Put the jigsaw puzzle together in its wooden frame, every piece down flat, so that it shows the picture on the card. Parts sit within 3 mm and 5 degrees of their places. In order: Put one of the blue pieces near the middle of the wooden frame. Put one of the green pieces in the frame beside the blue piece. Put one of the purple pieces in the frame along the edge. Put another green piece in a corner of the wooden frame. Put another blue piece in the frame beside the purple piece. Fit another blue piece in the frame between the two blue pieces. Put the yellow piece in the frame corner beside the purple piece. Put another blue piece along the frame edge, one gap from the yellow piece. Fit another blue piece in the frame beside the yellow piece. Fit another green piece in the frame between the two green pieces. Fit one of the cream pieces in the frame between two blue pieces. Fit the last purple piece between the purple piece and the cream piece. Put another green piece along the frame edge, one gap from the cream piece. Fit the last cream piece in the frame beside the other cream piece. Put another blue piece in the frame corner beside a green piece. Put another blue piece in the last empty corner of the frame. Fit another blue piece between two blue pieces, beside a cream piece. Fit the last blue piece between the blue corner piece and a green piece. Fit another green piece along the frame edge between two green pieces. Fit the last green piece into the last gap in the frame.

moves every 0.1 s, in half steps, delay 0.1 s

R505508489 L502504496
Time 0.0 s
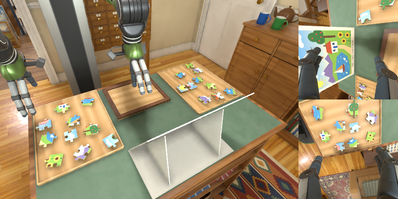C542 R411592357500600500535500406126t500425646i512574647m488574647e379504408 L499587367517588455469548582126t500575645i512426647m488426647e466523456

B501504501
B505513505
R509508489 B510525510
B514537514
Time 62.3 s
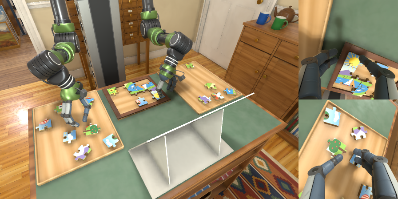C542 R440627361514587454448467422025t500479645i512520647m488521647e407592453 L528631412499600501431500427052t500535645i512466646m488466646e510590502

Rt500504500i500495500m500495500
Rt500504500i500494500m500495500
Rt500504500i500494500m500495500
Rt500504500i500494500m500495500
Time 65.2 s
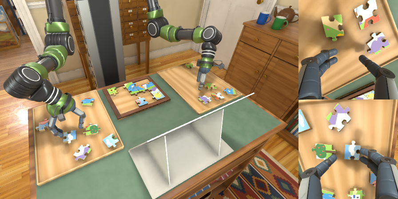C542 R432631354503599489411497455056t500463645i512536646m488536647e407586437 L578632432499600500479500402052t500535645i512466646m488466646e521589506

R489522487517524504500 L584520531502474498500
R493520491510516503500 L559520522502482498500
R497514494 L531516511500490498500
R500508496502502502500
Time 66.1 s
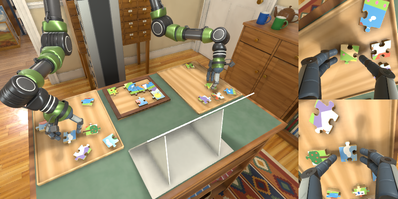C542 R429635352499600499405499468056t500463645i512536646m488536647e406583431 L593635438500600500495500400052t500535645i512466646m488466646e527587506

R502520496
R502522496t500503500i500497500m500497500
R502520496
R500516498t500503500m500497500
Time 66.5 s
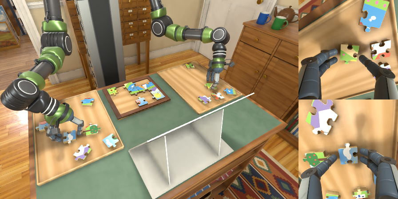C542 R429638352499600499405499468054t500464645i512535646m488535647e406583431 L593635438500600500495500400052t500535645i512466646m488466646e527587506

Rt500505500i500495500m500495500
Rt500505500m500495500
Rt500505500i500495500m500495500
R502504496t500501500i500495500m500495500
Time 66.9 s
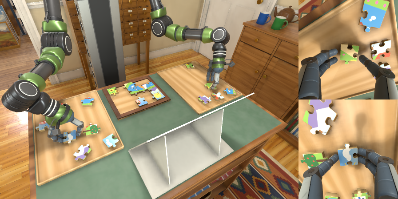C542 R429639352499600499405499468045t500469646i512531647m488530647e406583431 L593635438500600500495500400052t500535645i512466646m488466646e527587506

Rt500503499i500498499m500498499
Rt500506498i500497499m500496499
R502504498
Rt500506499i500496500
Rm500495499
hold
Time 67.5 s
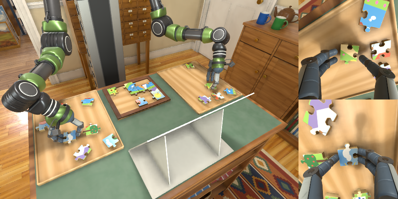C542 R429639352499600499405499468044t500470645i512530646m488530647e406583431 L593635438500600500495500400052t500535645i512466646m488466646e527587506

hold
R500496498
R500486498
R502474498
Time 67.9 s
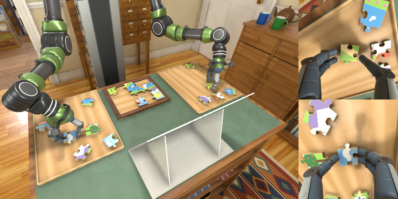C542 R429639352499600499405499468044t500470645i512530647m488530647e406583431 L593635438500600500495500400052t500535645i512466646m488466646e527587506

R504470500498498498500
R511474505488486497500
R517482512474470497500
R531482525453446497500
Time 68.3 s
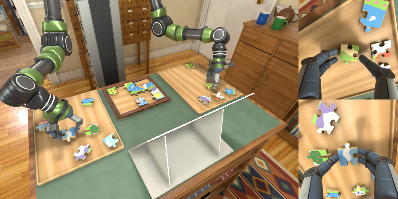C542 R430633353500600495407498463044t500470645i512530647m488530647e406585434 L593635438500600500495500400052t500535645i512466646m488466646e527587506

R542478534436426499500
R551476543428412504500
R555476546429406512500
R559482546434404523500
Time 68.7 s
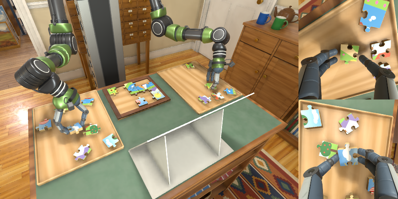C542 R437629357509593464427481434044t500470645i512530647m488530647e407590448 L593635438500600500495500400052t500535645i512466646m488466646e527587506

R563488545441402535500
R567494545448400544500
R567498547455400551500
R569502547462402556500
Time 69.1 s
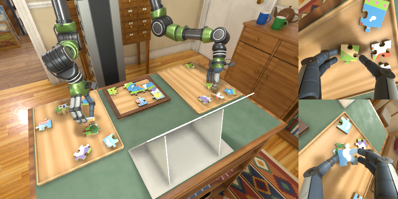C542 R449625366525576440490440421044t500470645i512530647m488530647e407594464 L593635438500600500495500400052t500535645i512466646m488466646e527587506

R569502547466402560500
R571504547470402562500
R569506547473402563500
R569508545479402565500
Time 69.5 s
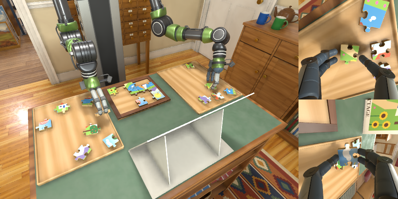C542 R461625374533573441549433444044t500470645i512530647m488530647e408594467 L593635438500600500495500400052t500535645i512466646m488466646e527587506

R569510543483402566500
R569512543487400566500
R569514543491398563500
R567514541493396561500
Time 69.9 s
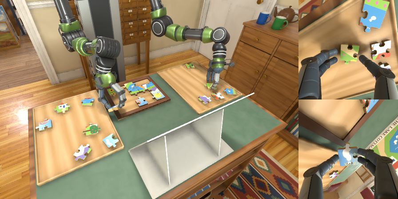C542 R473626383535581453591459497044t500470645i512530647m488530647e412593466 L593635438500600500495500400052t500535645i512466646m488466646e527587506

R569514541494394557500
R567516543496392553500
R567516543497390549500
R567516541499388546500
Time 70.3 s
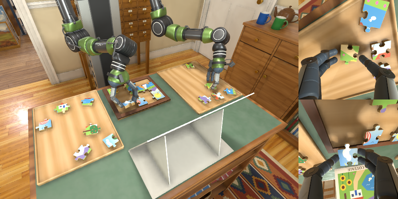C542 R487628392527593473576496564044t500470645i512530647m488530647e418593465 L593635438500600500495500400052t500535645i512466646m488466646e527587506

R567516541501388544500
R567516541504386540500
R567516541508386535500
R562516538509394529500
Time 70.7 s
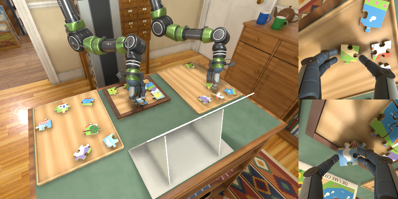C542 R497631400515598488524509597044t500470645i512530647m488530647e421592465 L593635438500600500495500400052t500535645i512466646m488466646e527587506

R556514532509404525500
R543514526510424517500
R530512517507446511500
R517510508505470506500
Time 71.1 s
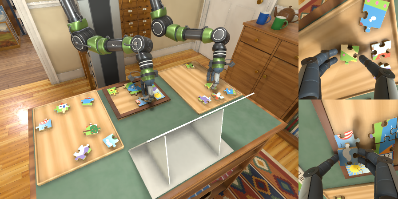C542 R507633406501600498464502593044t500470645i512530647m488530647e426590463 L593635438500600500495500400052t500535645i512466646m488466646e527587506

hold
hold
hold
hold
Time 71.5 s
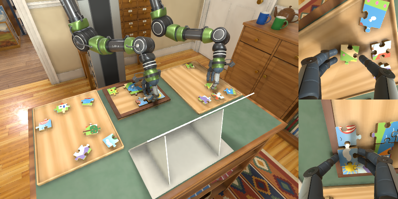C542 R509634408499600500452499588044t500470645i512530647m488530647e427590462 L593635438500600500495500400052t500535645i512466646m488466646e527587506

hold
R500504496502500500500
R498504496i500495498 L498502496
hold
hold
